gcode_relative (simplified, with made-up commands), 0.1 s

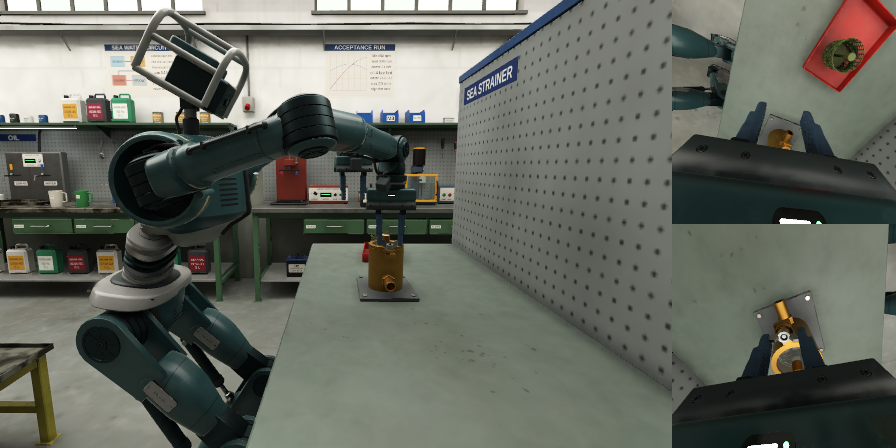R 508 -77 145, 0 -1 -100, -99 14 0, 36. L 436 202 225, 1 0 -100, 98 17 1, 49. Base. Camera 373 -905 315, 1 99 -16, 100 -1 0

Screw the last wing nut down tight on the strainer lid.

T1 G91 G1 X0.0 Y0.0 Z0.0 A0.0 B0.0 C-10.4 S25.7
